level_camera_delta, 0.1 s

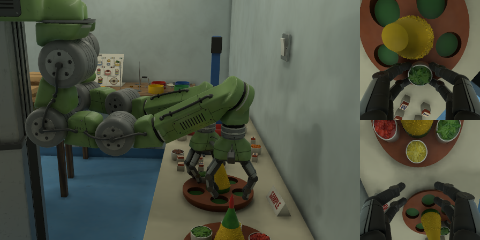R 135 430 841, 1 100 0, -99 1 15, 59, tips 18 -38 146, 18 38 146, -18 38 147, -18 -38 147. L 81 478 1034, 0 100 0, -92 0 -38, 35, tips 19 26 146, 18 -25 146, -18 -25 146, -18 25 146. Base. Camera 514, 0 28 96, 100 -1 0

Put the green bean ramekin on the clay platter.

R500500500500500500501t500500500i500500500m500500500r500500500 L501498500500500500506t500504500i500496500m500496500r500505500 B500500500
